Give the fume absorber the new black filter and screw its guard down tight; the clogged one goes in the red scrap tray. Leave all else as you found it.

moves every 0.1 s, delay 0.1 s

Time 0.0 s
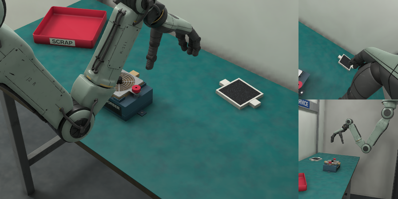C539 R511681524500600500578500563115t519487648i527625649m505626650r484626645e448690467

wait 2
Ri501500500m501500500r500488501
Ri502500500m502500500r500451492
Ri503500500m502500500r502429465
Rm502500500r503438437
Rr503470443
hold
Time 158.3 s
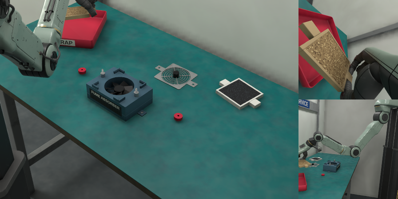C539 R446714646549587505488501599007t522537628i525573631m508554576r486552567e416690531

R482527534501501500500
R486529529
R488530524
R490530520
R492530515
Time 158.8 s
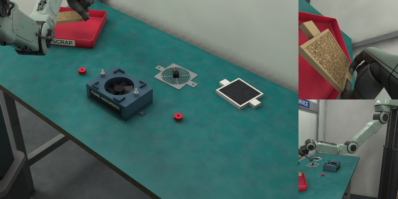C539 R438728662550587504491501600007t522538628i525573631m508554576r486552567e411679543

R495530511
R498527506
R500521502
R501516500
R501512500500500500500
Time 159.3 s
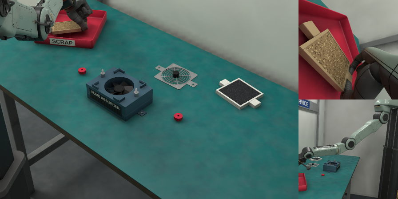C539 R435742667550587505490500600007t522538628i525573631m508554576r486552567e410671550

R500510499t503515494i502484491m500500499
R500507499t502511496i501488493m500501498r500501499
R500504500t502508498i500491495
Rt501509497i500490495m500500499
Rt501512496i501488494m500499501r500499501
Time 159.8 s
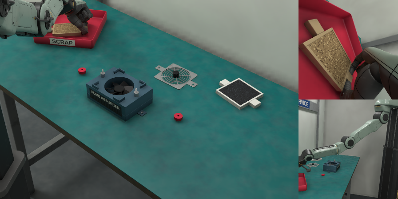C539 R435745667550587505490500600007t523537628i525572630m508555574r486553566e410669552

Rt501514494i502486492
Rt501512495i502489494m500500501
Rt500504498i501496498m500501500r500501500
Rt500499500i501500500m500501499r500501499
Ri500501500
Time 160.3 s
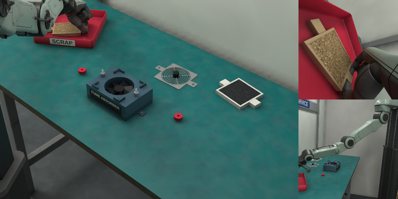C539 R435745667550587505490500600008t523537628i524573631m508555575r486552567e410669552

Rt500499500
Rt500499500i500501500
R501501500t500497500i500503500m500499501r500500501
R501498500t500492502i499509500m500498505r500498504
R501494499t499489501i498514500m500497509r500498506
R501488499t499492500i498511500m500499510r500499506
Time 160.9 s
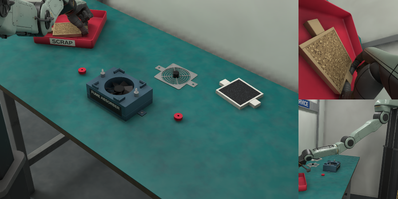C539 R436745667550587505490500600015t523532629i524577630m508554576r486552567e410669552

R502484498500501500500t499498499i499504500m500499508r500499506
R509480493500502500500t500502499m500500506r500499506
R518477486500503500500m500500504r500498505
R528479478500505500500r500498504
R537482471500507500500m500501502
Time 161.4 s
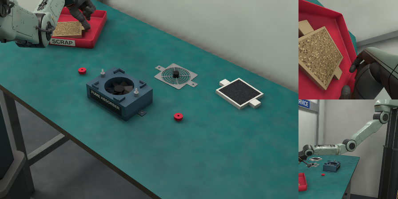C539 R438737665550587504492500600024t522526629i522587630m508552587r486550576e412677546

R544486466499509500500
R546490464499509500500r500500501
R547493463499509499500
R548496462499510499500
R549498462500510500500
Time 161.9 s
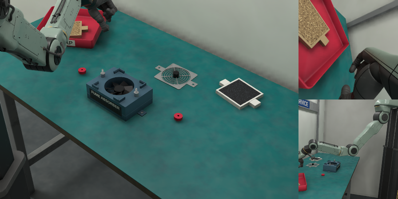C539 R463729645549587497507500600024t522527629i522586630m508553590r486548580e420688533

R549499462500510500500
R548499463499509499500
R548500463499509499500
R548502463499510499500
R548502463499510500500
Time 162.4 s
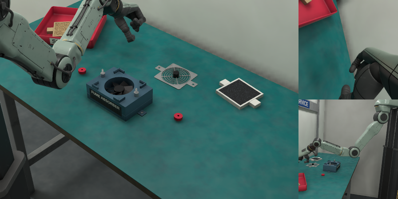C539 R487728627548587489523499597024t522527629i522586630m508553590r486548580e428694523

R548503463499509500500
R547503463500509499500
R547503463500509499500
R547504463500509500500
R547505463500509500500
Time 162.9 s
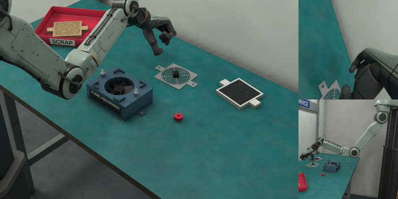C539 R516729604545587480541500591024t522527629i522586630m508553590r486548580e436696515

R548504463499509499500
R548504463499509499500
R547505463500509499500
R547506463500509500500
R548506463500509500500
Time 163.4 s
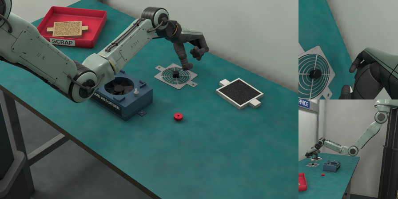C539 R539732585541587473555500584024t522527629i522586630m508553590r486548580e447694510

R548505463500509499500
R547506463500509499500
R547506463500509499500
R547507463500509499500
R545507465500508500500
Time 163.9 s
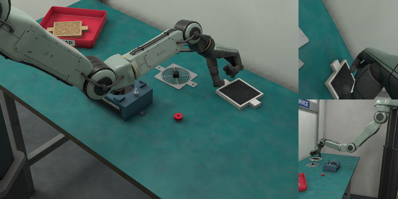C539 R566735565536587466569500573024t522527629i522586630m508553590r486548580e460688507

R542506467500508500500
R534504474500506499500
R523503483500504499500
R511501492
hold
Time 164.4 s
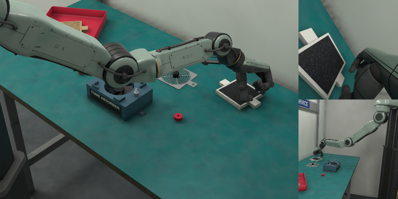C539 R589739546530587461579501562024t522527629i522586630m508553590r486548580e475676506

hold
hold
hold
hold
R498505500
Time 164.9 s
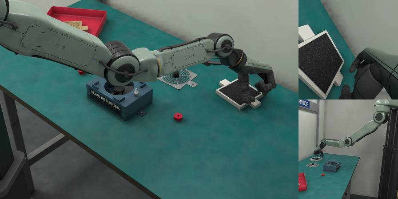C539 R589739546531587461579500562024t522527629i522586630m508553590r486548580e476676506

R497509500
R497512500
R498511500
R499510500
R500509500
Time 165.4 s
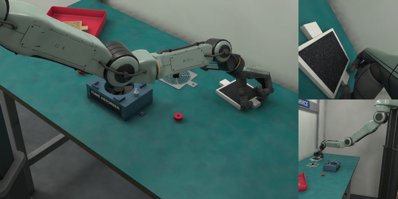C539 R588744546530587461579500562024t522527629i522586630m508553590r486548580e475676506

R500507500
R499505500
R500502500
hold
hold
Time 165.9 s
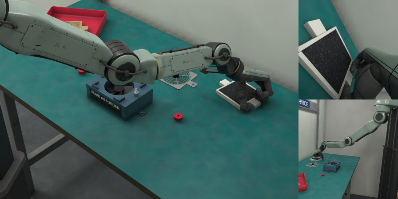C539 R588747546531587461579500562024t522527629i522586630m508553590r486548580e476675506

Rt500502500i500498500
Rt500505500i501495500
hold
Ri501495500
Rt500502500i501495500
hold
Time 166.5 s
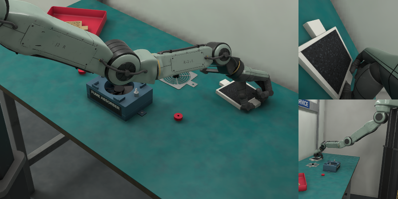C539 R588747546531587461579500562018t522531629i523583630m508553590r486548580e476675506

Rt500502500i501495500
Rt499503500i500495501
Rt500501500i500495500
Rt501505497i501494497m500499498r500500498
Rt502513494i503487493m500499496r500500496
Rt502520491i504482490
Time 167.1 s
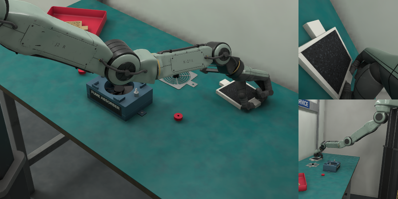C539 R588746546531587461579500562013t522533629i523578631m508553589r486548580e476675506

Rm500500496r500500496
Rt501520492i503481491m500500496r500500497
Ri502480491m500500496r500500497
R499499500m500500496r500501497
R499496499m500500496r500501497
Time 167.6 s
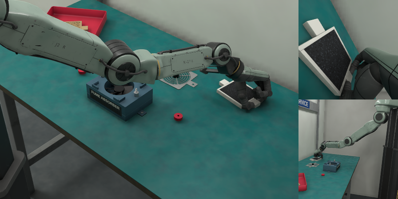C539 R588747546531587461579500562009t523536628i524576630m508552583r487548574e476675506

R500491499t502517492i504483491m500500496r500501497
R500487500t501513494i502487493m500500496r500501497
R499483501t501508497i502492496m500500497r500501497
R498480502t500506497i500493496m500501497r500501497
R498478503r500501498
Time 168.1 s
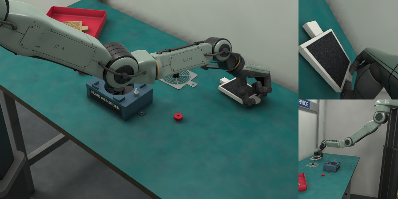C539 R588741546531587461579500562007t523537628i524575630m508552577r486550569e474677505

R499479502t500507497i501492496m500502499r500502499
R499481501500501500500t501510496i502490495
R500483500t501512495i502488494
R500487500t502514494i503486493
R500491500t502516493i503484492
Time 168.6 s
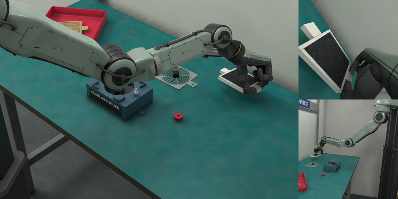C539 R587731547531587461579500561008t523537628i524575630m508554575r486552567e473678506

R499496500t502518492i503483490
Ri503483490
R500500500t502520491i504480490
hold
R500498500
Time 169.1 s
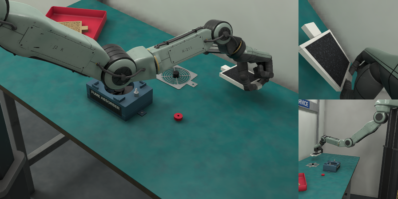C539 R587728547531587460579500561007t523538628i524574630m508554575r486552567e473678506

R498493500500499500500
R493488501500497500500
R484485503500492500500
R475483505500488500500t502518491i504483489
R468484506500485500500t502520490i504481488
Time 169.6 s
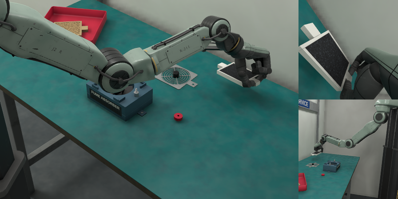C539 R585725547532587462577500564007t523538628i524573631m508554575r486552567e470682504

R465486507500483500500
R465488507500483500500t502519491
R465490507500483501500
R464491507500482501500
R464492506500482501500
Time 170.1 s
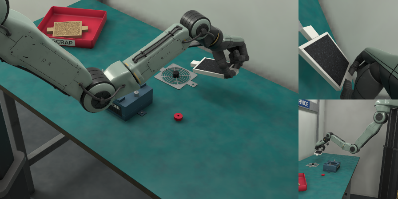C539 R566716552544586475552499586006t522538629i524573631m508554575r486552567e458693498

R464493506500483501500
R465493507501483501500
R465494507501482501500
R465495507500482501500
R464495507500482501500
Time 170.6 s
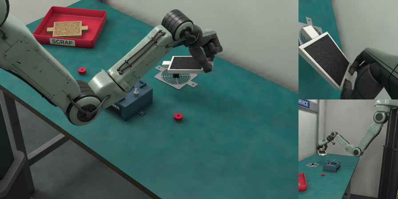C539 R546712556550586491520498598006t522538629i524573631m508554575r486552567e449700493

R464495507500482501500
R465496507500482501500
R465497507500482501500
R465498507500482501500
R466498507500482501500
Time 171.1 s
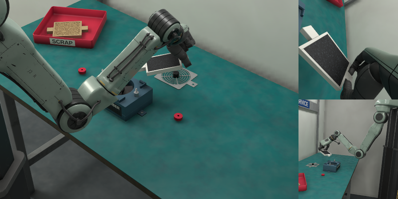C539 R527710560551586508486498599006t522538629i524573631m508554575r486552567e443703489

R466499507501482501500
R465500507501482501500
R465501507500482501500
R465502508500482501500
R465504508500482501500
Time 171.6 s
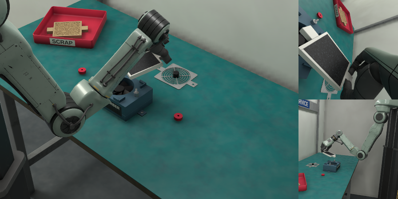C539 R508709565545586525454498589006t522538629i524573631m508554575r486552567e439705488

R466506507500482501500
R468510507500483501500
R472514506500485502500
R481516504500490502500
R491515503500495501500
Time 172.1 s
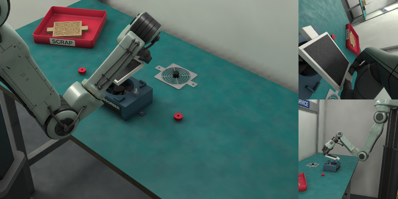C539 R489713569534586538429497570006t522538629i524573631m508554575r486552567e434707487

R497509501t503518492i503482489
Rt503513494i503486492r500500499
Rt502509496i502490494m500500499
R500500500t502508497i502491495
hold
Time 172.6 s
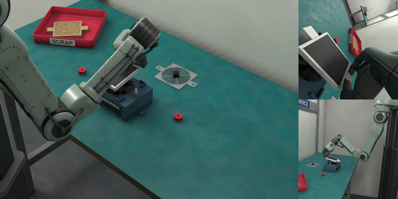C539 R487718569532586540426497567007t524538629i524573631m508554575r486552566e432708486

R500501500499499499500t501508497m500500501r500500501
R500503500
R500507501498499499500
R500511501498498498500
R501513501
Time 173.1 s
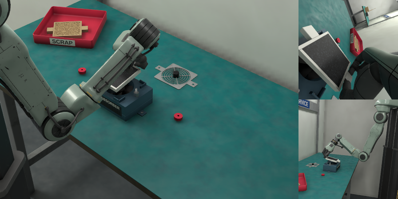C539 R487719570533586539425499566007t524537629i524573631m508554575r486552567e432708486

R501515501499499499500
R501515501
R500513501
R500510500
R500507500
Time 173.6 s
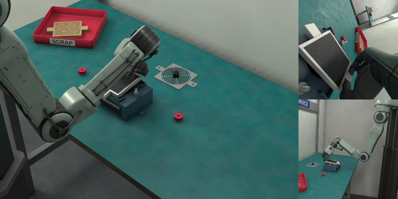C539 R487727570533586538424501564008t524537629i524574631m508554575r486552567e430708486

R499504499
R498504498t501511496i502489494
R497504497t501513495i502487493
R497504497t502515494i503485492
R499504499t502517492i503483490
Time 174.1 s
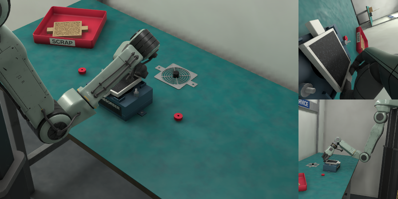C539 R487729570534586538423501564008t523537629i524574630m508554575r486552567e429709485

R500504500t502515493i503485491
R500504500i503485492
R500504500t501510496i502489494m500500499r500500499
Ri502490495
Rt500512496i502488494
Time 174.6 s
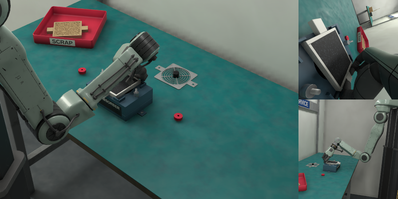C539 R487731569533586538424501564008t524537629i524573630m508554575r486552567e429709484

Rt501514494i503486492m500500501r500500501
Rt501516493i503484491
Rt501514494i503486493
Rt500505498i501495498m500500499r500500499
Rt500499500i500501500
hold
Rt500499500i500501500
Rt500499500i500501500
Rt500497500i500503500
R499499500t500492502i499508500m500499504r500499503
R499496500t499490501i498511500m500498508r500497507
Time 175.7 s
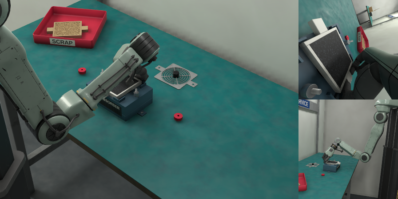C539 R487731569533586538424501565012t524534629i524576630m508554574r486552566e429709484

R499491500t499493500i499511500m500499510r500497509
R499487500500501500500t499499499i499505500m500499509r500497508
R495484496498504501500i500499500m500500507r500499506
R491482491496507503500r500500504
R486485486495510505500t500501500m500500503
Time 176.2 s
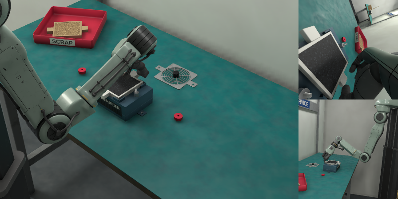C539 R485725568534587535426502568023t522527629i522586630m508552588r487548577e429709485

R483489483495513507500i500499500r500500502
R481494481495514508500
R482499481495514508500
R484505483495513507500
R485509485496511507500
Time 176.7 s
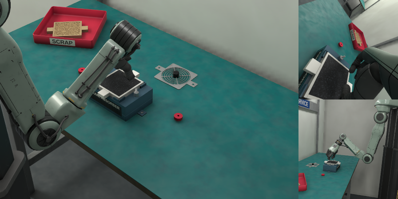C539 R476722557529594519445500584021t522528629i522585630m508552590r487548580e423711480

R490512490497507505500
R495514495498504502500
R498513498
R500511500
R500509500
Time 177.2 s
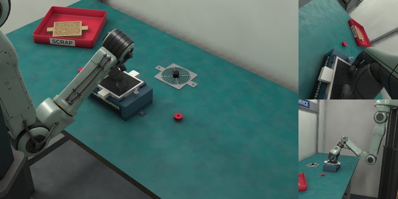C539 R472728553525596512454501589021t522528629i522585630m508552590r487548580e416712476

R500507499
R500506499
R500505500
Rt500502500i500499501m500500499r500500499
Rt500505499i500496500m500500496r500500496
Rt501506499i501495500
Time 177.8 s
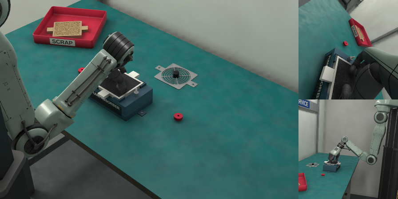C539 R472729553525596513454500589020t522529628i523584629m508552589r487548579e415712475

R500505500m500500496r500500496
R501506499t500501500i500498501m500500496r500500497
R501506499t500499500i500500501m500500496r500500497
R501507499t500497501i499502502m500500496r500500497
Rt500496501m500501497r500501498
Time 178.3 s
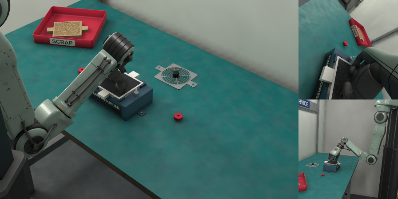C539 R472730554525596513454500589013t522534627i523580627m508552582r487548573e415712475

Ri499503503m500501500
Rm500500502r500501501
Rt500497502m500499504r500500503
hold
R500503499t500496502i499504503m500500503r500500503
R500500499t500495502i499505503m500500504r500500504
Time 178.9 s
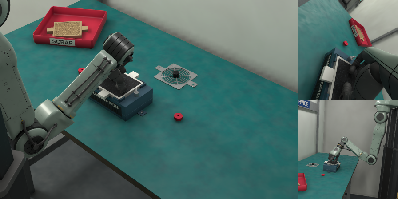C539 R472730554525596513454500589015t522532627i523581627m508552584r487549574e415712475

R501495500t500494501i499506502m500500505r500499505
R502490502
R509485507500501500500
R518485513500502501500
R531489522499508502500
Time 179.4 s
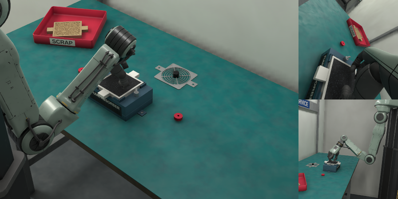C539 R473726554525596512454501589024t522526629i522587630m508552589r487548580e418712477

R540495528498515504500
R540499529498521506500
R536502526499525506500
R531503521500526506500
R527504518500527507500
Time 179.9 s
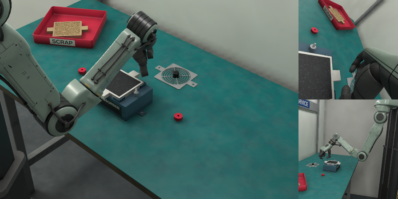C539 R494724569517599501488501599025t522526629i522587630m508552589r487548580e433707490

R523504516501527507500
R521505514502527506500
R519505512503527506500
R517505511503527506500
R516505510504527506500
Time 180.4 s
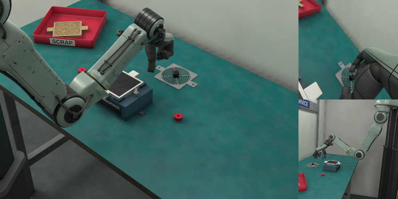C539 R504726576503600498533501595025t522526629i522587630m508552589r487548580e438704496

R516505509505527506500
R514506508505527505500
R513506507506527505500
R512506506506527504500
R511505506507527503500
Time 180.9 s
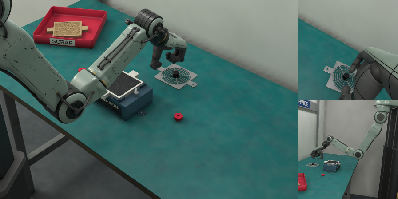C539 R512729582492599508575501567025t522526629i522587630m508552589r487548580e439703498

R510506506507527503500
R509507505507527503500
R508506505507527502500
R508506505508527501500
R507506505508526499500
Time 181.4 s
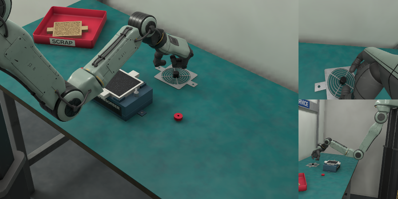C539 R518732585494597525598501521025t522526629i522587630m508552589r487548580e436703500

R506508504507526499500
R505508504507525499500
R504508504507523498500
R503509503505518498500
R502509502503512499500
